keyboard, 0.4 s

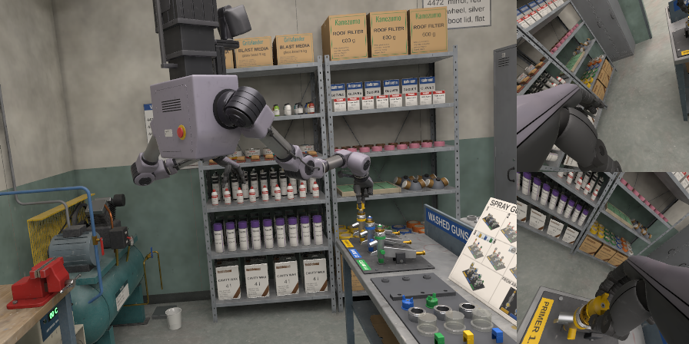R 410 406 1779, 0 100 0, 32 0 95, 23, tips 15 25 124, 22 64 126, 5 63 125, -12 43 56, -28 40 51. L -141 300 1962, 0 100 0, -76 0 -65, 96, tips 15 12 123, 26 -105 124, 5 -106 125, -16 -106 122, -40 -102 103. Base. Camera 583, -1 13 99, 100 8 0

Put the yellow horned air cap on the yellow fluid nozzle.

R> f9 x15 index 0 -1 0
